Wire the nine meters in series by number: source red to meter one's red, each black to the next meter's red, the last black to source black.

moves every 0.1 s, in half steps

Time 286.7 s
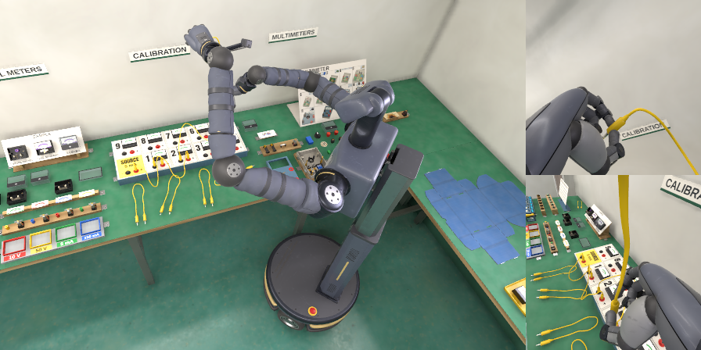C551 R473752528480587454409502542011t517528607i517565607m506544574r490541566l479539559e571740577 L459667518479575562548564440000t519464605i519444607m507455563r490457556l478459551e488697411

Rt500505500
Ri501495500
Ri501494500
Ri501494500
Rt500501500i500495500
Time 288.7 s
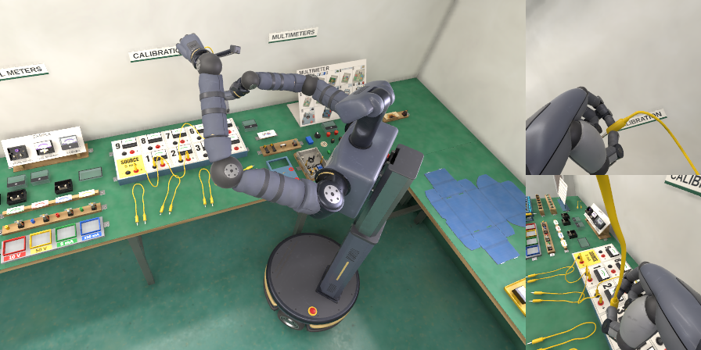C551 R465762531479586453409500541001t518535607i518556609m507544564r490542557l479541552e569744576 L451680521485579559551558436000t517464605i519445607m507455563r490457556l478459551e487701412

R443576521500500506500 L443588519491506488500
R453578517500500506500r500501499l500501499 L451590517491506488500
R465580512 L463592514491504488500
R480584507 L476592509489504489500
R490588503500502502500 L486592505489506489500e492534500
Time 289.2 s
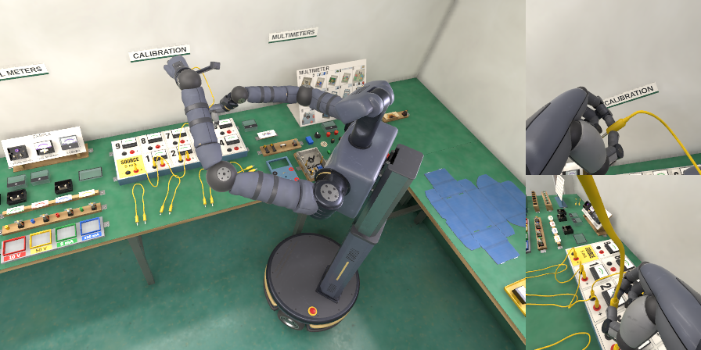C551 R455784535477585453409497541001t519535607i518556609m507545563r490543556l478542551e566754570 L441705524497585552553546429000t517464605i519445607m507455563r490457556l478459551e483713417

R494588500 L492594502491506488500e492534496
R496588502 L494596502491506488500
R496584502e503532486 L494592502489506489500
R496578500e501526486 L494584502491504488500
R496558500 L496564502494502492500
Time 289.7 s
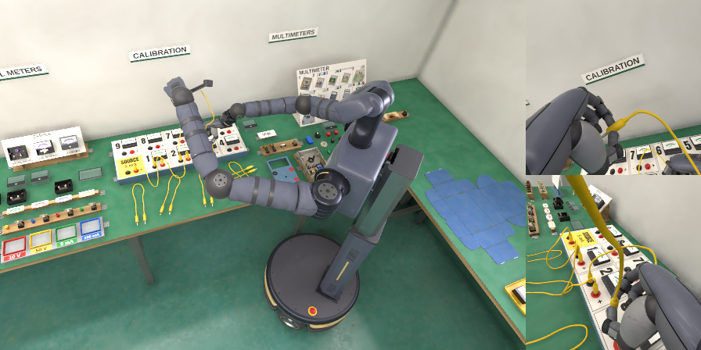C551 R454806535476585454409497541001t519535607i519556609m507545563r490543556l478542551e567764566 L440729525508589545554534423000t517464605i519445607m507455563r490457556l478459551e481722417

R500540500 L498542500496502494500
R500518502 L500518500
hold
R500498500
hold
R500500500 L500502500
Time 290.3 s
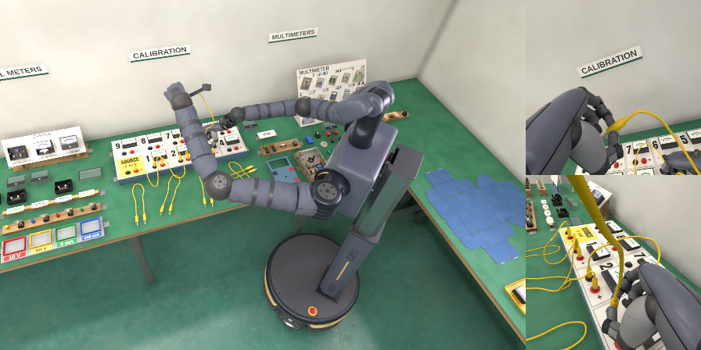C551 R454809535476585454409497542001t519535607i519556609m507545563r490543556l478542551e567766565 L440733525510589544554532422000t517464605i519445607m507455563r490457556l478459551e481725417

R500510500 L500512500
R500522500 L500524500
R500530500t502523485i505477484 L500538498500502500500
R500532500 L498546498t505481489i505519485
R500526500498500500500 L496542500
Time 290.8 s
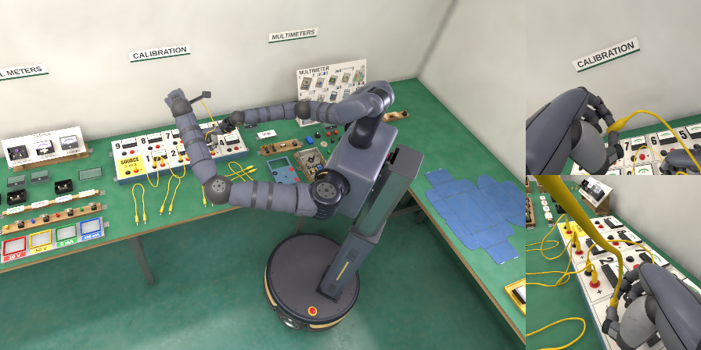C551 R454816535476585453409497542001t518534607i519556609m507545563r490543556l478542551e567768563 L439741525510589544553532422000t518464605i519445607m507455563r490457556l478459551e481729416

R500516500t502524484i505477482 L498530502
L502516502
L502504500
hold
R500500500 L500500498498500500500
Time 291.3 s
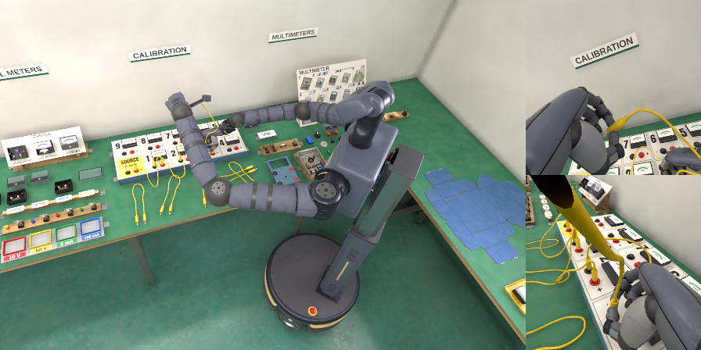C551 R454817535476585453409497542001t517535607i519556610m507545563r490543556l478542551e567769562 L439744525510589544553532422000t518465605i519445607m507455563r490457556l478459551e481732416

L500500500
hold
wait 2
R500500500
R500502500
R500506500
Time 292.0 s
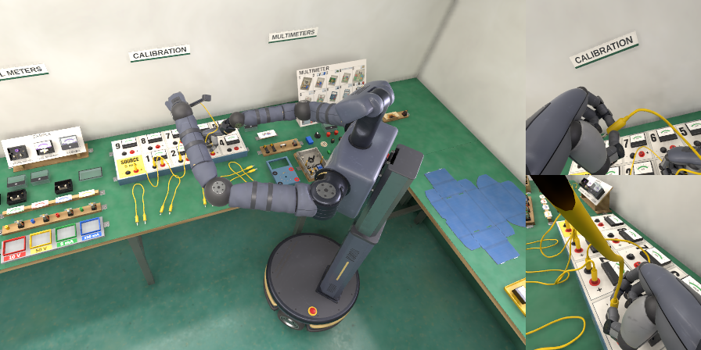C551 R454817535476585453409497542001t517535607i519556610m507545563r490543556l478542551e567769562 L439744525510590543553532421000t518465605i519445607m507455563r490457556l478459551e481731416

R498508500
R498508500
R500508500
R502508500
R500506500
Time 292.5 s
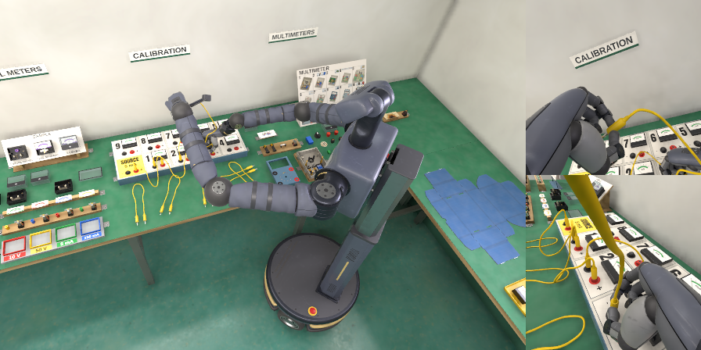C551 R453819535476585453409497542001t517535607i519556610m507545563r490543556l478542551e567770562 L439744525510590543553532421000t518465605i519445607m507455563r490457556l478459551e481731416

R500508500
R500510500
hold
R502510500
R502512500
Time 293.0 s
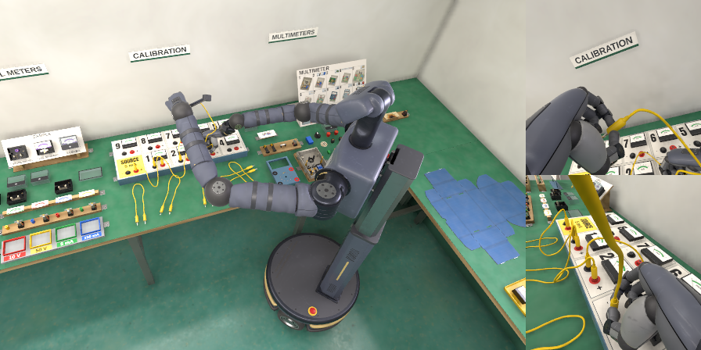C551 R453819535475585453409497542001t517535607i519556610m507545563r490543556l478542551e566770561 L439744525510590543553532421000t518465605i519445607m507455563r490457556l478459551e481731416

hold
R500512500
R500510500
R502510500
hold
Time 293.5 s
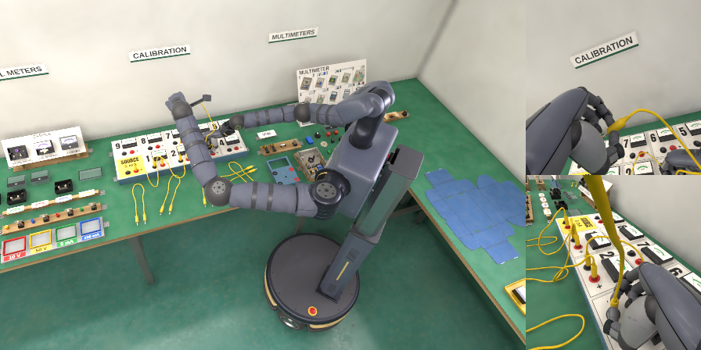C551 R453821535475585453409497542001t517535607i519556610m507545563r490543556l478542551e566771561 L439744525510590543553532421000t518465605i519445607m507455563r490457556l478459551e481731416

hold
R500512500
R502516502
R502520500
R502522502
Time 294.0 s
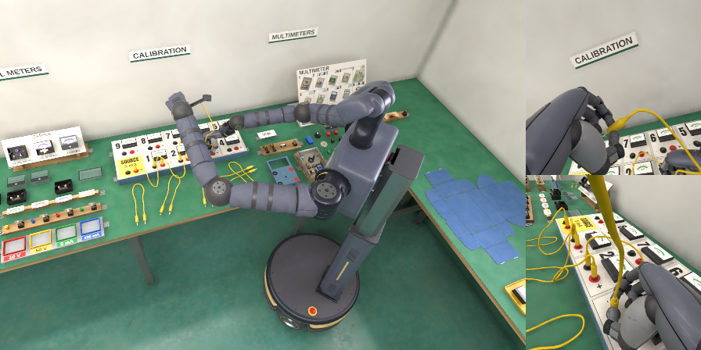C551 R453821535475584453409496542001t517535606i519556610m507545563r490543556l478542551e566771561 L440744525510590543553532421000t518465605i519445607m507455563r490457556l478459551e481731416

R502522502
R500522502
R500524502
R502522500
R502518500
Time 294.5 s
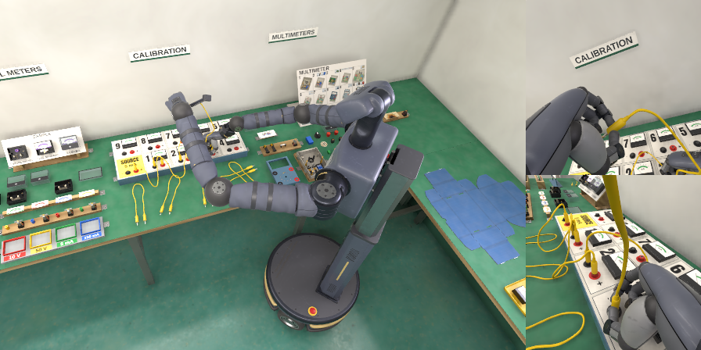C551 R453823535475585453409497542000t516535606i519556609m507545563r490543556l478542551e566772560 L439744525510590543553532421000t518465605i519445607m507455563r490457556l478459551e481731416

R502516502
R502520504
R500522504
R500520506
R503510516t503519488i504483486 L500500504
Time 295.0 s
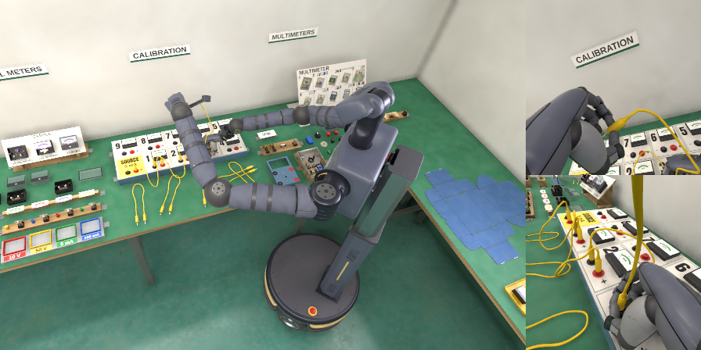C551 R453825533476585453409497541000t518540604i520550606m507545562r490543556l478542551e566773559 L439744524510590543553532421000t518465605i519445607m507455563r490457556l478459551e481731416

R505510518 L502500508
Rt503520488i504482486
hold
Rt503520487i504481485
R500502506500500500500t503518490i504484488r500501500
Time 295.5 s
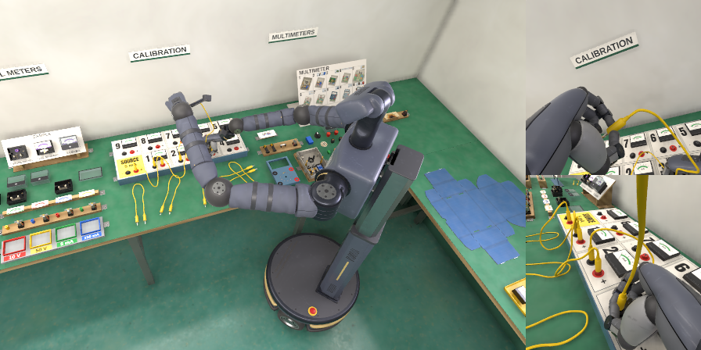C551 R453825533475585453409496541000t518540605i520549607m507545562r490543556l478542551e566773559 L439744524510590543553532421000t518465605i519445607m507455563r490457556l478459551e481731416

R503504514t502515492i503486490
R505506518500502500500t502513493i502489491m500500501r500500501l500500501
R505506518t501505497i501498496m500501504r500498503l501498504
R503506516500502498500t500495500i499509499m500499508r500497506l501498506 L500500500
Rt500491502i498513500m499500508r500498509l501498507
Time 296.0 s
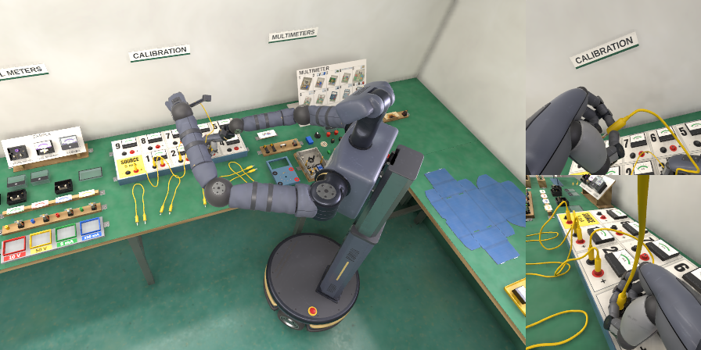C551 R453825533475585453409496541000t518540605i520551607m507545566r490541559l479540554e566773559 L439744524510590543553532421000t518465605i519445607m507455563r490457556l478459551e481731416

Rt499490503i498514501m499499510r500499508
Rt499493501i498510500m499500508r500500506l500499503
Rt500497500i499503500m500499506r500500504l500500502
Rt500500499i500499500l500499502 L498500498
R500498500504500496500i500497500l500500501
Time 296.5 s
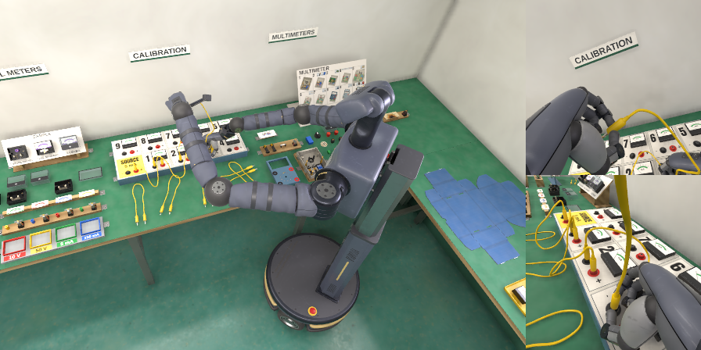C551 R454825535476585454409497542009t517530607i518564608m506543576r490540568l479539560e566773559 L439744525510590543553532421000t518465605i519445607m507455563r490457556l478459551e481731416

R500486500512500491500t500501500
R500474500521500489500t500501500l500500499
R500466500527500484500r500500499
R500462500527500484500m500500499r500500498
R500466500525502487500
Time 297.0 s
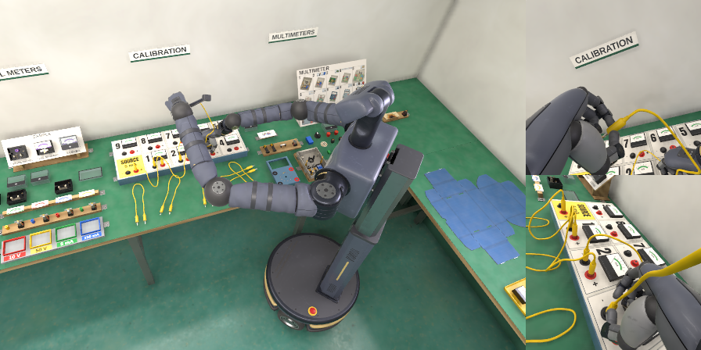C551 R454819536485594470409499541007t517531606i518563608m506543577r490540567l478539559e562766559 L439744525510590543553532421000t518465605i519445607m507455563r490457556l478459551e481731416

R502478502517502489500m500500498
R502488502508500494500 L500500502
hold
L502500502
Rt500505500i500495500
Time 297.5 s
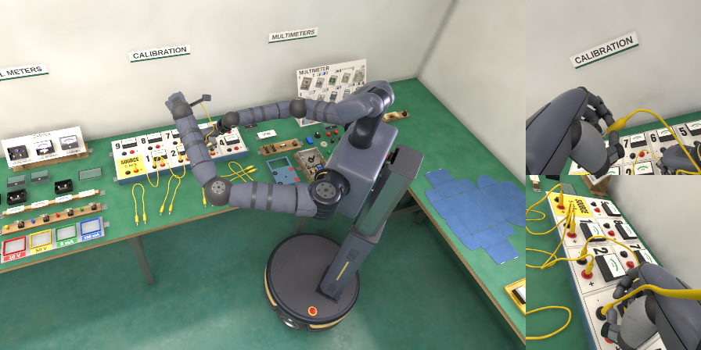C551 R454816537490597478409500542007t517531606i518563608m506543575r490540566l478539559e560763559 L439744525510590543553532421000t518465605i519445607m507455563r490457556l478459551e481731416

hold
hold
Ri501495500
Rt500501500i501495500 Li504519487
Rt500501500i501495500
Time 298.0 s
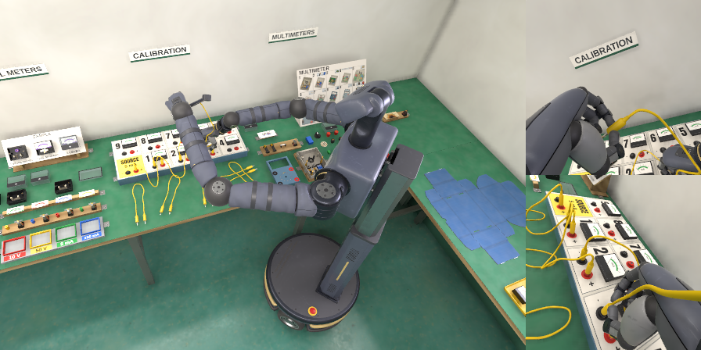C551 R454816537490597478409500542000t517537606i519555608m506543575r490540566l478539559e560763559 L439744525510590543553532421000t518465605i519445607m507455563r490457556l478459551e481731416

Rt500502500i500495500
Rt500503500i500495499
Rt500504500i500500499
Rt500505499i500500499
Rt500501499i500498499
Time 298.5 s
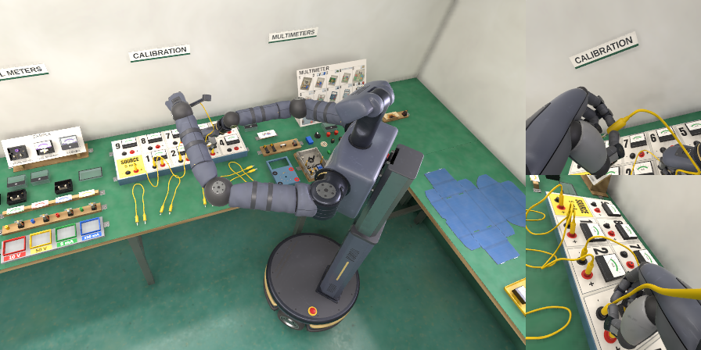C551 R454816537490597478409500542000t517539607i519555608m506543575r490540566l478539559e560763559 L439744525510590543553532421000t518465605i519445607m507455563r490457556l478459551e481731416

Rt501503497i501494497m500501498r500500498l500500499
Rt501504497i501493497m500500497r500500497l501501498
Rm500500497r500500497l501501497
Rt501506497i502493497m500500497r500500497
Rt501507496i502493496m500500497r500500497l500500498
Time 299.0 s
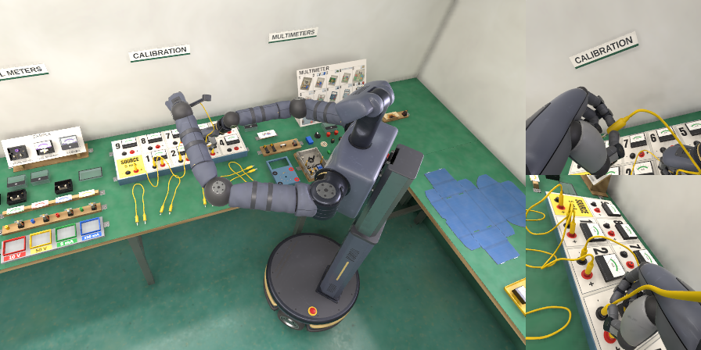C551 R454816537490597478409500542000t518538607i520553608m506543571r490540563l479540556e560763559 L439744525510590543553532421000t518465605i519445607m507455563r490457556l478459551e481731416

Ri502492496m500500497r500500497l500500498
Rt500508496i500492495m500500497r500500497l500500498
Rt500508495m500500497r500500497l500501498
R500504498i499492495m500500497l500501498
R500510500m500500497r500501498l500501498
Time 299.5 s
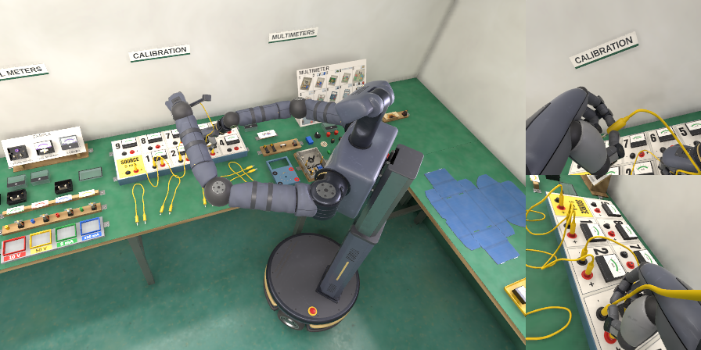C551 R454816537490597478409500542000t517537606i519553608m506543566r490540559l478541553e559763559 L439744525510590543553532421000t518465605i519445607m507455563r490457556l478459551e481731416

R500516500 L500500500
R502522500m500501498r500501498l500501498
R502526500
R502530502
R500530500m500501499r499502499
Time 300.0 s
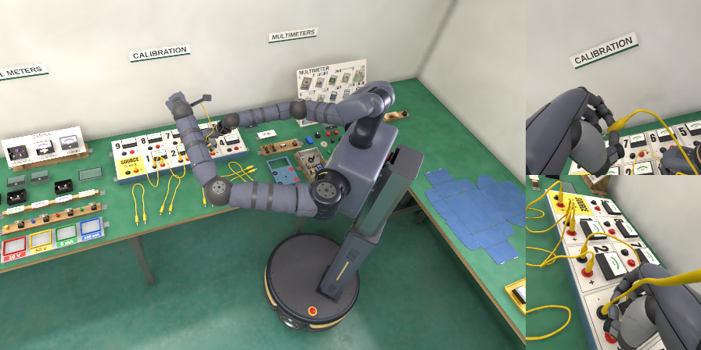C551 R454818537489597478409500542000t517537606i519553608m506544564r490541557l478542551e560764558 L440744525510590543553532421000t518465605i519445607m507455563r490457556l478459551e481731416

R502528498
R502534496
R502540496
R502542498
hold
hold
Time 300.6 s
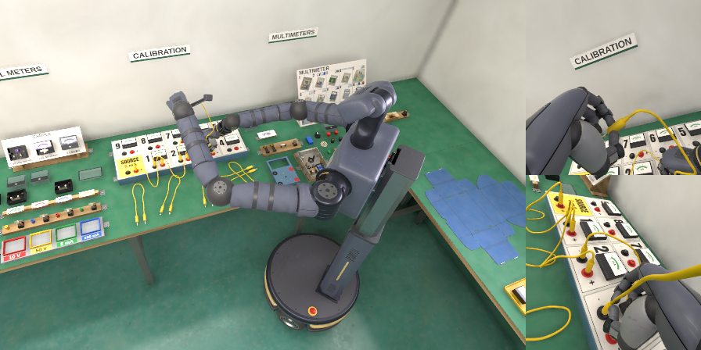C551 R454819537488597478409498542000t517536604i519553606m506545563r490543556l478542551e560765557 L440744525510590543553532421000t518465605i519445607m507455563r490457556l478459551e481731416

R502520496e498498500
R502504496t501507499i501493499
R500502496t500502499i500497499
R500502496t500499499i500501499
R502500496t500497499i500503499
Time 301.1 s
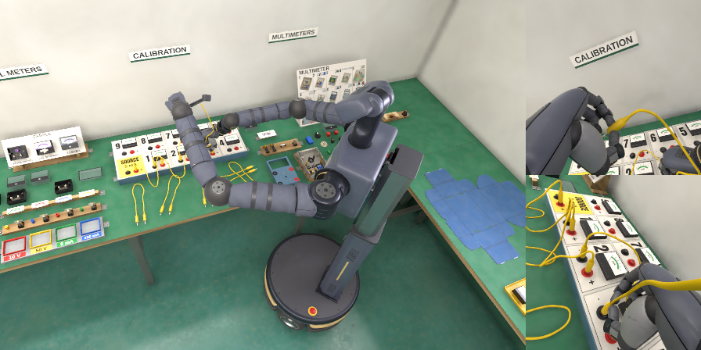C551 R454818537490597478409500542000t517536605i519553607m506545563r490543556l478542551e559764558 L439745525510590543553532421000t518465605i519445607m507455563r490457556l478459551e481732416

R502496498t500496499i499504499
R504492508t500494501i499504500 L500500502
R507484520502498502500t500494501i499509501m500499505r500500503l500498504
R512468527502494504500t500496501m500500506r500499504l500499503 L502500502
R516450529504488504500t500498501i499506501m500500506r500498507l501498506
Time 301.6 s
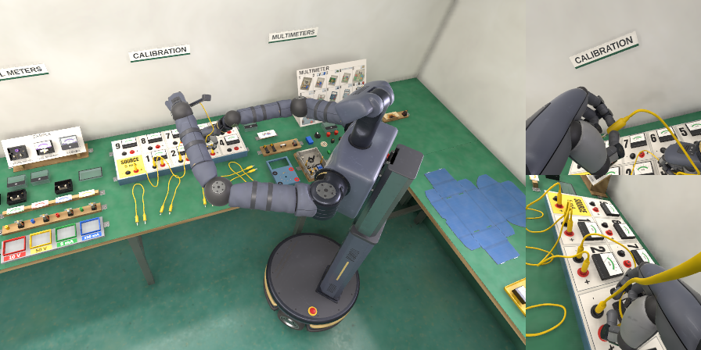C551 R456815540489597479408499540010t517529605i518563607m506544567r490542558l478540554e562762562 L439744525510590543553532421000t518465605i519445607m507455563r490457556l478459551e481731416

R516430527506480506500m500500506r500499504l501500503
R511414521509472510500m500499505r500501504l500500503
R511410515511466511500m500499504r500500502l500500502e522458539 L506502500500502498500
R515414513511464511500r500500502e524458537 L512506503500504496500
R521426509511464511500 L520512505498506494500
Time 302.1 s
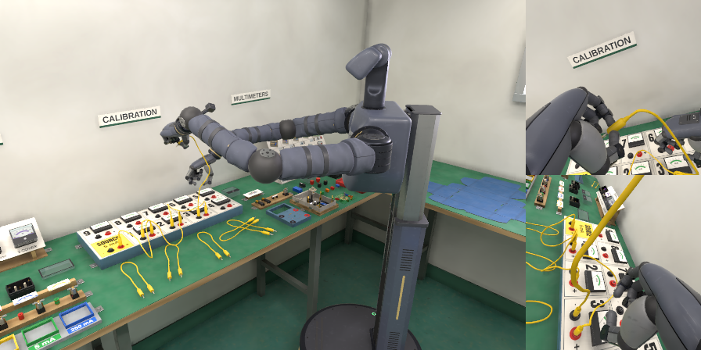C522 R434652604492598480403488479011t517529606i517565608m506544574r490541564l478540558e526612667 L424604579496590544577531444000t518465605i519445607m507455563r490457556l478459551e501590491

R521436513505464516500r500499501l501500501 L522516517499508491500
R527448513506464514500r500499501 L527520521499508489500
R529452514506466514500 L528520524499510489500
R531454514506466514500r500500501 L531520522499510489500
R531454514506464514500l500499501 L529518522500510487500
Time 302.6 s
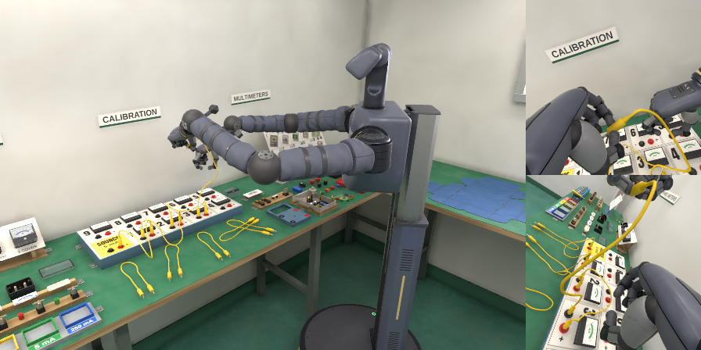C522 R441638608485597482417477449011t517529606i517565608m506544574r490540565l479540559e532607677 L431608584508590543575524438000t518465605i519445607m507455563r490457556l478459551e500593493

R531452514508464515500 L528520524500510487500
R531454514508464515500 L530522524497510489500
R531454514506464514500 L528522524497510489500
R531454514506464514500 L530520524499510489500
R531454514506464514500 L530520524500510487500
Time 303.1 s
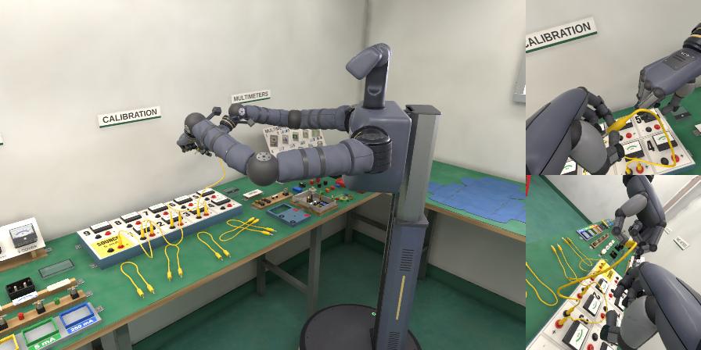C522 R448626611477596482440471426011t517529606i517565608m506544574r490540566l478539560e536605683 L439613590520589541571516432000t518465605i519445607m507455563r490457556l478459551e499595497

R530454512506464514500 L529520522500510487500
R529454514506464514500e510484514 L528520524499508489500
R529454514506466514500e507484511 L528520524499508489500
R528458511506466514500 L530520524500510487500
R525466508506464514500 L530520524500510487500
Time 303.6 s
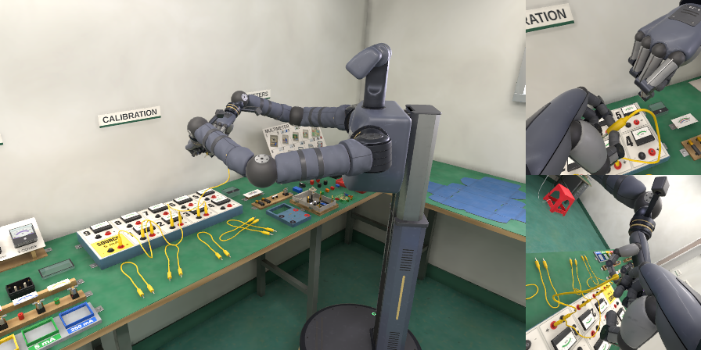C522 R456614615470593478471470409011t517529606i517565608m506544574r490540566l478539560e538602686 L447619596533586539567508426000t518465605i519445607m507455563r490457556l478459551e498598502

R515478500508464515500 L528520524499510489500
R509490492508464515500 L527520521499510489500
R503500484506464514500 L526518519499508489500e497504516
R502504482506466514500 L520514515499506491500
R500504481506466514500 L513508511499504496500
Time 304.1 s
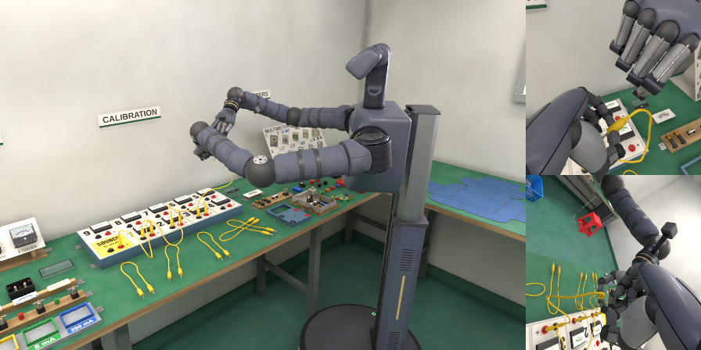C522 R459610613465590473509474404011t517529606i517565608m506544574r490540566l478539560e534603682 L455624602545582535560500420000t518465605i519445607m507455563r490457556l478459551e498600506

R499502483507464517500 L506504506
R499504483507464517500
R502504482506466514500
R502504482506466514500e479488474
R499504483508464515500
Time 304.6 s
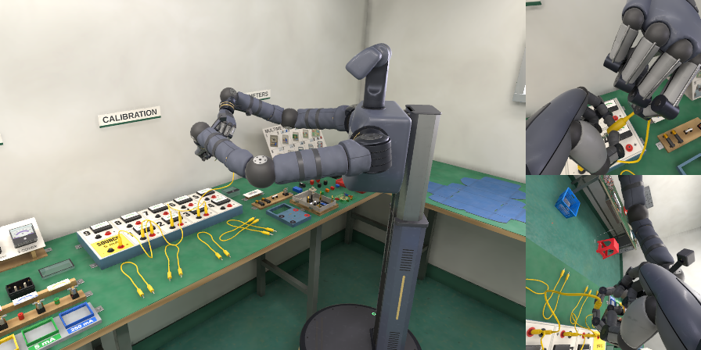C522 R459611608462586466543483411011t517529606i517565608m506544574r490540566l478539560e529602675 L456625603546582534560500420000t518465605i519445607m507455563r490457556l478459551e498601507

R499504483508466515500
R501504484506470513500
R499502489505478510500
R500502494502484507500
R501500496
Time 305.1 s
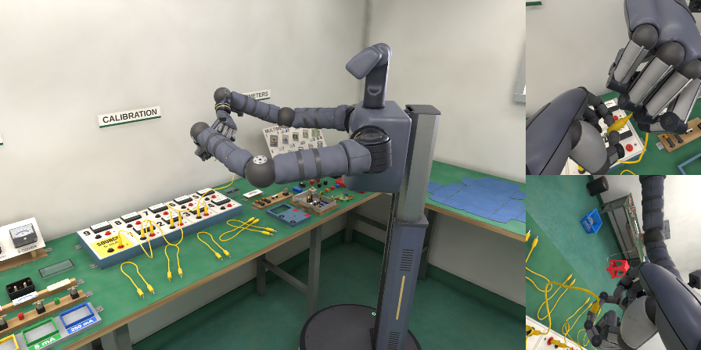C522 R458612604462584461564493423011t517529606i517565608m506544574r490540566l478539560e524600668 L456625603546582534560500420000t518465605i519445607m507455563r490457556l478459551e498600507

hold
hold
hold
R496508499502500501500
R493518496
R490528493
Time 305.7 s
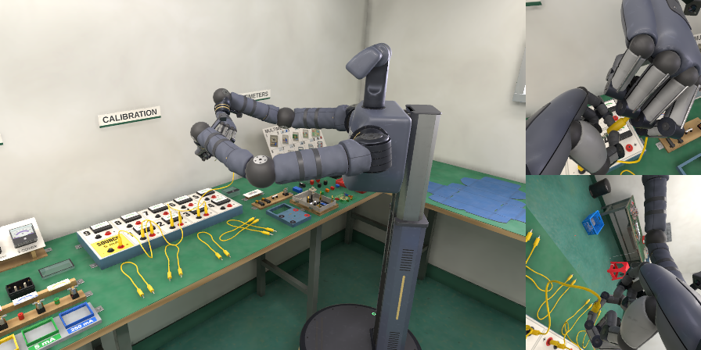C522 R458613604462584461565494425011t517529606i517565608m506544574r490540566l478539560e524600667 L456625603546582534560500420000t518465605i519445607m507455563r490457556l478459551e498600507

R488534492
R492532493
R497528495
R501520498
R502512501
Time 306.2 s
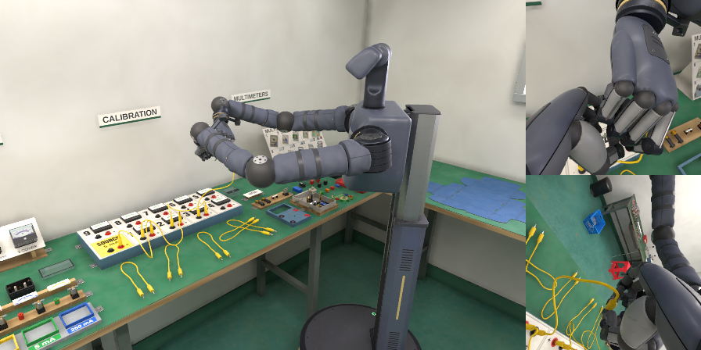C522 R456621602462584461565494425011t517529606i517565608m506544574r490540566l478539560e524604666 L456625603546582534560500420000t518465605i519445607m507455563r490457556l478459551e498600506

R501504503
hold
Rt501499501
hold
Rt501503500i501496500
Rt500505500i500495500
hold
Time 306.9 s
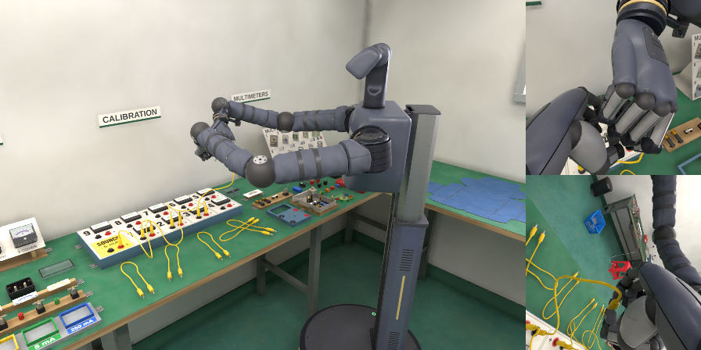C522 R456621602462584461565494425009t517530606i518564608m506544574r490540566l478539560e524604666 L456625603546582534560500420000t518465605i519445607m507455563r490457556l478459551e498600507

Ri500495500
Rt500502500i500495500
Rt500502500i500495500
Rt500503500i500499500
Rt501503498i501496497l500500499
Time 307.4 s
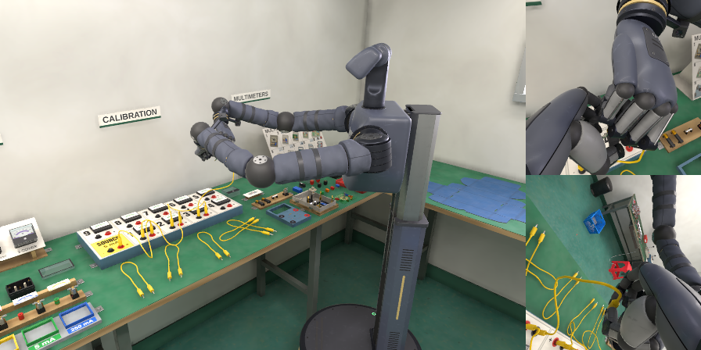C522 R456621602462584461565494425002t517534607i518558608m506544574r490540566l478539560e524604666 L456625603546582534560500420000t518465605i519445607m507455563r490457556l478459551e498601506

Rt502511493i503488492m500500498r500500497l501501498
Rt502518488i504481487m500500497l501500497
Rt502520487i503480486m500500497r500500497l501501497
Rt502521487i501480486m500500497r500500497
Rm500500497r500500497l501500497
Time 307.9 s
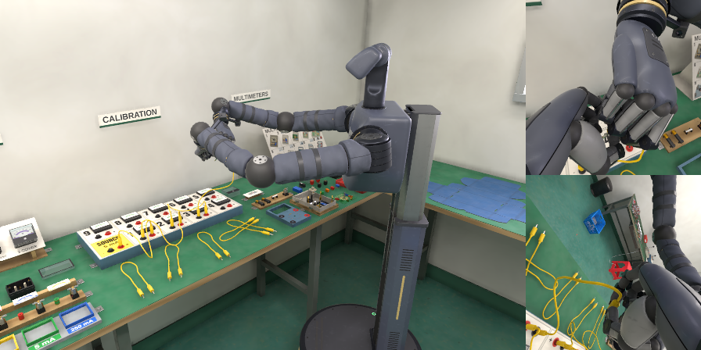C522 R456622602462584461565494425000t517535606i519557608m506544571r490540563l479540556e524604666 L456625603546582534560500420000t519465606i519445607m507455563r490457556l478459551e498600506

Rt504521486i504479485m500500497r500500497l500500498 L502500501
Rm500500497r500500497l500500498
Rm500500497r500501497l500500498 Lt503485492i503515490
Lt501495498i501506497
Rm500500497r500501498l500501498 Lt500501500i500499500
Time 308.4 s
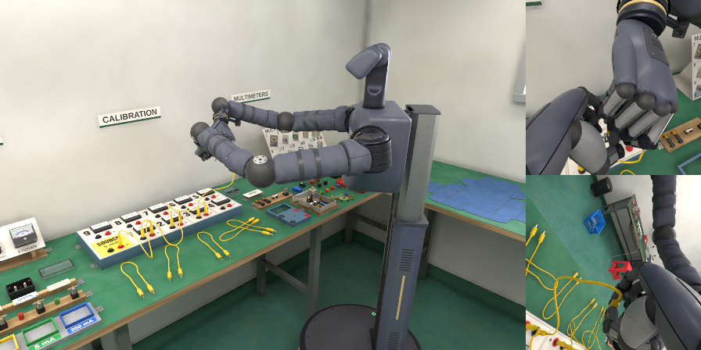C522 R456622602462584461565494425000t517535606i519557608m507544566r490541558l479540553e524604666 L456625603546582534560500420000t518465606i519445607m507455563r490457556l478459551e498601506

Lt500502500i500498500
Lt501504501i500497500
Rm500501498r500501499l500501499 Lt501504500i500497499
Lt500509502i499490500m500501505r500502503l500501502
Lt499505500i498489500m500502507l500502505
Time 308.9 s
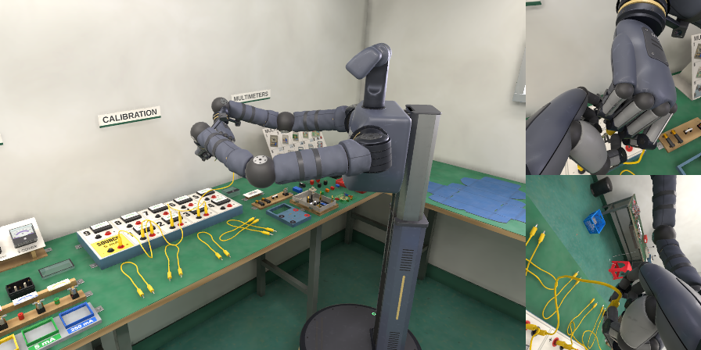C522 R456622602462584461565494425001t517535606i519557608m507544563r490542557l478541551e524604666 L456625603546582534559500420007t519470606i519441607m507455563r490457556l478459551e498601506

Rr499501499 Lt499502500i498490500m500502508r500502507l500501504
Lt499499499i499498500m500500506r500500504
Li500502500m500499504r500500503l501501503
L495496496m500499503r500500502
L485494489r500500502l501501503
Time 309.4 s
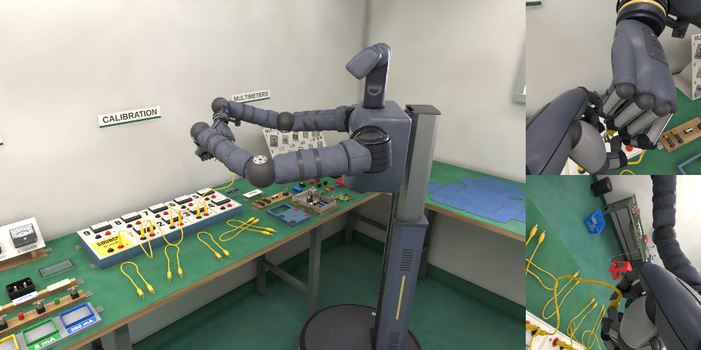C522 R456622602462584461565494425001t517535606i519557608m507545562r490543556l478541551e524604666 L456625603546582534560500420014t517473606i517433607m507457573r490459563l479461557e498600507

L468494475r500500502
R502500501501502498500 L456496461r500500502
R501502503499508496500 L454498446l500500501
R501504504498514493500 L464498434497496503500r500501501
R504504506495522490500e514508523 L490492427494492506500
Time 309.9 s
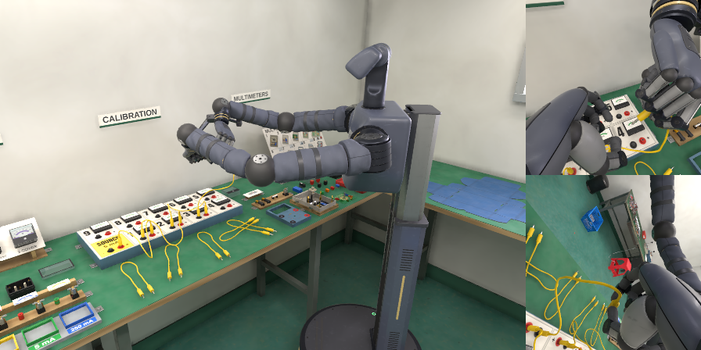C522 R456622603462585462561492421001t517535606i519557608m507545562r490543556l478541551e525605667 L446624591545583534560500420013t517473606i517433607m507457574r490459566l479461559e498599505

R506504508494530487500 L518480424491490508500e517488413
R506504508492534487500 L538474422489488509500e525482401
R506506508492534485500 L546470422489486509500e535476398
R505508510492534485500 L548472423489486509500
R503508511492534485500 L546472422489486509500
